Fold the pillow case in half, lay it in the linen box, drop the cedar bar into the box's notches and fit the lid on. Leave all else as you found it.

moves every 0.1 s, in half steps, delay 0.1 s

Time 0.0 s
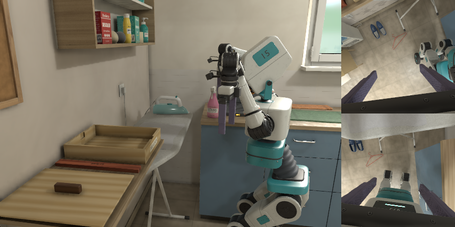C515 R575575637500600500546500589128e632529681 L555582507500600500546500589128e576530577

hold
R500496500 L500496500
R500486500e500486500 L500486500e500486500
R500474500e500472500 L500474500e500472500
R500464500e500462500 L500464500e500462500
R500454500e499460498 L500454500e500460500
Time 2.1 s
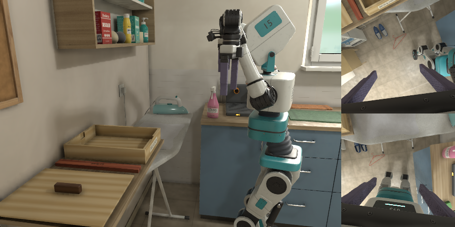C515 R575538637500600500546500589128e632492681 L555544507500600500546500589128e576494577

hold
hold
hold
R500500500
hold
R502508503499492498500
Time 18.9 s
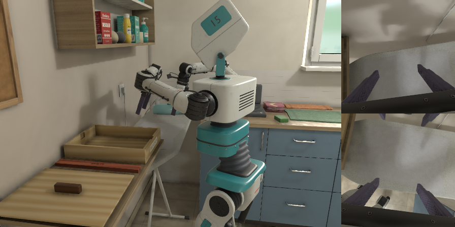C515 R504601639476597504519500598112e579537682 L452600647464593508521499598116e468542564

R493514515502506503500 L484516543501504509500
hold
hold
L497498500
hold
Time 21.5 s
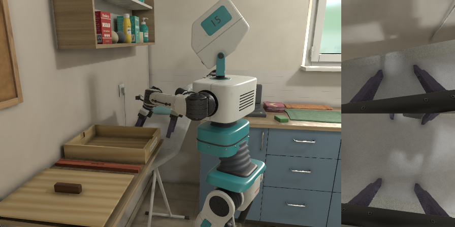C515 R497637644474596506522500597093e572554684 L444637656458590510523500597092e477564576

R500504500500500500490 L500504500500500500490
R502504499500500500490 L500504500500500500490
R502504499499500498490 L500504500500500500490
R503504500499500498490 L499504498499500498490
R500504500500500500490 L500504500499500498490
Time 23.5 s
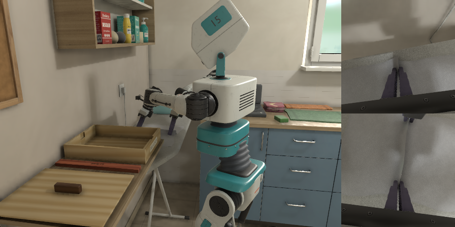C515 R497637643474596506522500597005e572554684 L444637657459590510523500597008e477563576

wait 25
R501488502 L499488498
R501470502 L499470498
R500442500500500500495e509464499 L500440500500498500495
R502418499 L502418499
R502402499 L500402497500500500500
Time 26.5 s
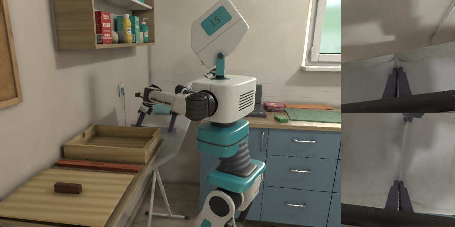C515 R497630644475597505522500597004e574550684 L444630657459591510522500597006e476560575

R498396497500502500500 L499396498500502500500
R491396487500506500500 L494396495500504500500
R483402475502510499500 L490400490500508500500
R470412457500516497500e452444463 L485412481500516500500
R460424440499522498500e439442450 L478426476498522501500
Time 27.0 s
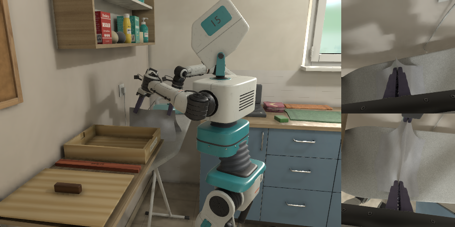C515 R495602641474596507527500596003e573537681 L443602655459590512526499597003e475545572

R452440428500526500500 L473442472500526500500
R448454422501528502500 L472454471500528500500
R446460418501528502500 L471460469499530498500
R448460419498528501500 L472462471499528498500
R454464430498526501500 L474466474500526500500
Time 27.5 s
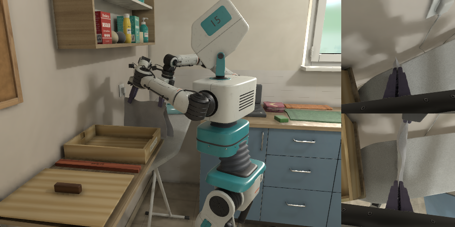C515 R482586621478597513549499587003e553524663 L436586647463590521549500587003e466537559

R464474445500520503500 L481474479500520500500
R481486469500512503500 L490484490500512500500
R494496492 L498494497
hold
R500500500
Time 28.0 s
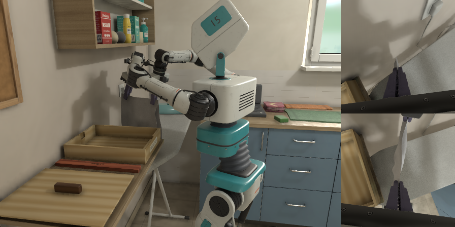C515 R475580609480597516563500578003e543520649 L432579643467591527562499578003e462536552

hold
hold
B500500504
B500500514
B501500528
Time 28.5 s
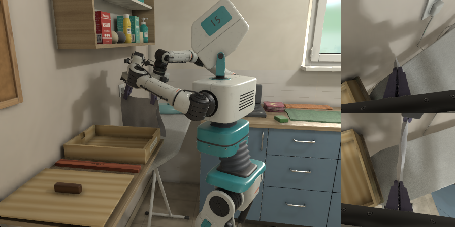C515 R474580608479597516562501579003e542521649 L431579642467591526561500579003e462535550

L498500497 B501500543
B502500555
R500500497 L498500497 B502500563
R500500497 B502500568
R499500498 B502500570
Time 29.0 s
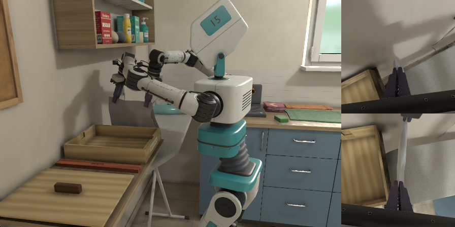C515 R466580591477597512548500588003e526521643 L418580617463590520547500588003e463536533

R499500498500498500500 B502500569
B501500564
L501500502498498501500 B501500555
B501500544
B501500531
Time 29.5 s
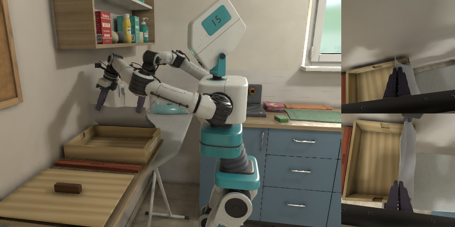C515 R459580564475597506523500597003e505521629 L406580577459590510523500597003e472536507

R500500503 B501500517
R501500504 L501500504500500500500
hold
hold
hold
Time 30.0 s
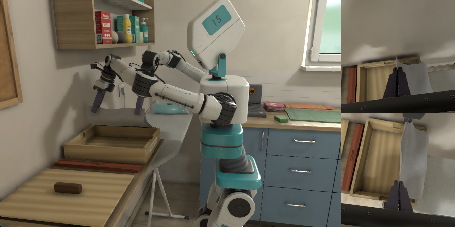C515 R459580558474597504517500599003e500521626 L405580568458590507517500598003e474536502

hold
L500500500
hold
hold
R497516485 L497516485
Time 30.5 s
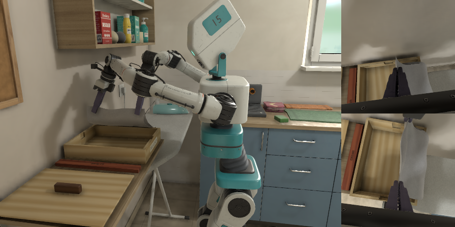C515 R459580558474597504517500598003e500521626 L405580567458590507517500599003e474536502

R493538466498500501500 L493538466502502499500
R490554451496500501500 L490554451
R489558446 L489560446504502499500
R491560448496500501500 L492560450504504499500
R491558448 L490558451503502498500
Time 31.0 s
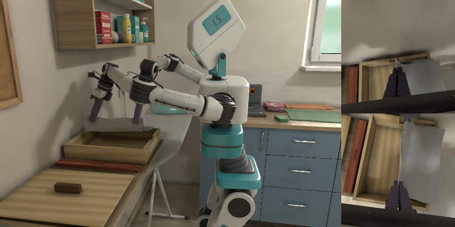C515 R457591548475597503518502598003e497526618 L403590558458590510519498598003e473541490

R492558454497498502500 L491558455503502498500
R493556461497498502500 L493558461
R493554466496500501500 L493554466
R495552469496500501500 L494552470502500499500
R496550473497498502500 L496550473
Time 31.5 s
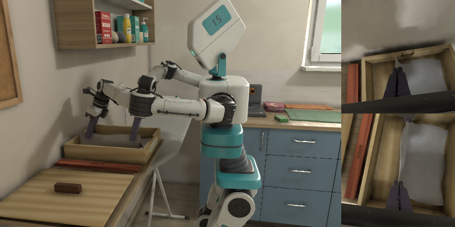C515 R455608535474596500517505598003e494536607 L401608546459590513520495598003e474551476

R496544476496498501519 L496544476503502500519
R499530484 L499540484
hold
R500500500
hold
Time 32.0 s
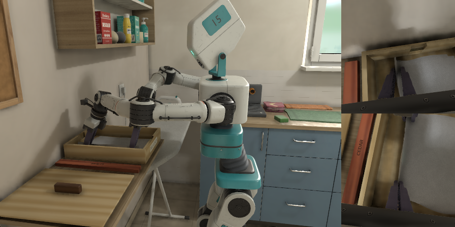C515 R454616531473596497516507598005e493540604 L400616541460590515521494598022e475555473

hold
hold
hold
R497500478492498503500 L496500476491496501500
R492496457483496504500 L491496455484492501500
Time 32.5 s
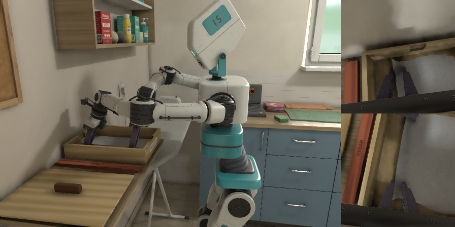C515 R454616530473596496516508598022e493540604 L400616541459590514521495598022e475555473

R491482455482496503500 L492482454485492503500
R493462466485496503500 L495462465487494502500
R497430482 L499430481
R504406502498498501516 L504410492497500500505
R518406529503498500500 L522424480498500494500
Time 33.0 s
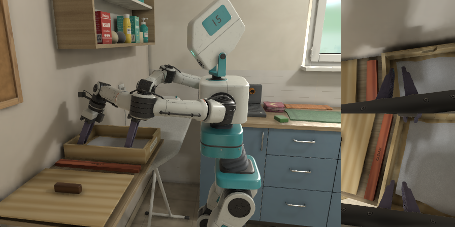C515 R452604522471594484513520597022e493538604 L399604532458591502516506599022e475549473

R531420554506494498535 L542452466499500488511
R539434573509492499500 L554476455499500484500
R544444581510492498540e519454570 L562490449499500481516
R547448584510492498529 L565496447501500480500
R548446586510492498530 L564496445501502480506
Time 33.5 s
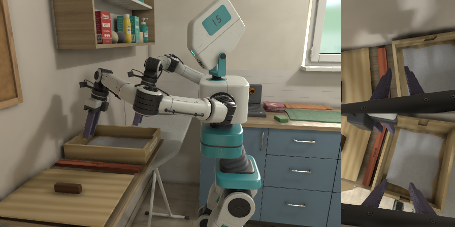C515 R463583542472595489506513599075e499523622 L414594519471596501517504599038e481544462

R548448586510492498500 L565498447499502481500
R548448586512492496519 L565498447499500481506
R548448586513492498500 L565496447501500480500e529498461
R547448584512490499514 L563494447501500480504e528494466
R541454576510492498500 L557496453499500481500
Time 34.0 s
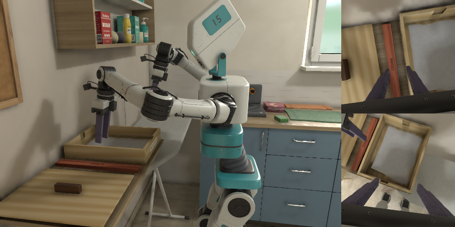C515 R476568565472596495497504600128e507516641 L432593504488599502518500598054e490544450

R533462565509494496500 L547498462499502484500
R518480536 L526500477
R506496513 L509500491
hold
hold
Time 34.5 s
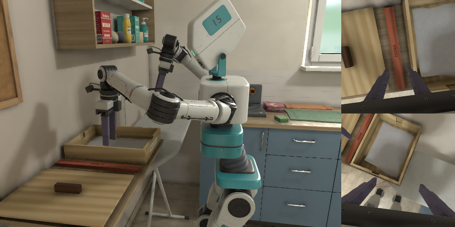C515 R481562574474597498494500600128e511515647 L438592498495600501519500598054e493544446

hold
hold
L475526503
L453554506500498500500
L441568507
L443568506
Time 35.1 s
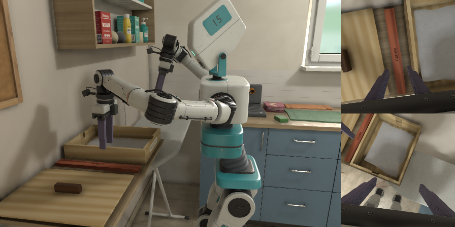C515 R481562574474597499494500600128e511515646 L433598499495600501518500598054e490546448

L459572504498500501500
L475574503
L490560502
L497542500
L500520500
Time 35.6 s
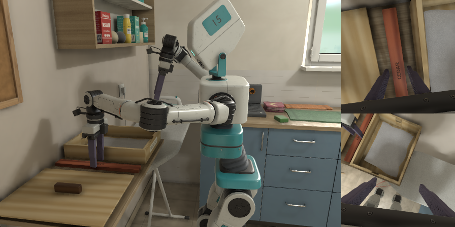C515 R481562574474597499494500600128e511515646 L424617500496600500518500598054e485553453

L500506500
L500500500
L500500500500500500460
L500500500500500500460
L500500500500500500460
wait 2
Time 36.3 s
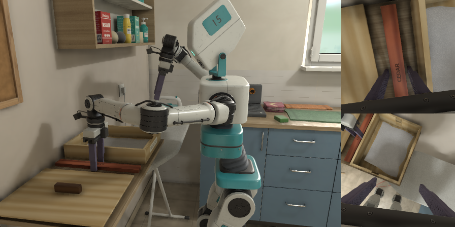C515 R481562574474597499494500600128e511515646 L424620500495600500518500598054e485554453

L500502500500500500460
hold
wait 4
L500468500
L500434500
L501410502e501456509
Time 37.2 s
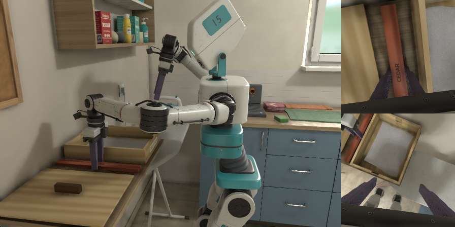C515 R481563574474597499494500600128e511515646 L424617500495600500518500598039e485554453

L503406508e499458513
L506424537e489466527
L513454571
L515484592
L518504599
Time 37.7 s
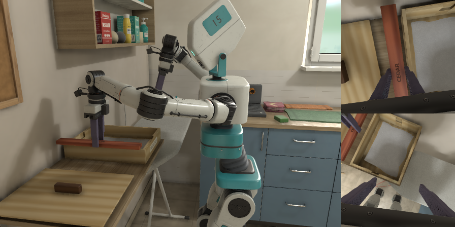C515 R481563574474597499494500600128e511515646 L425597508495600500518500598039e483544459

L519512601
L518512602
L518512602
R500500500 L520510598
L517508583
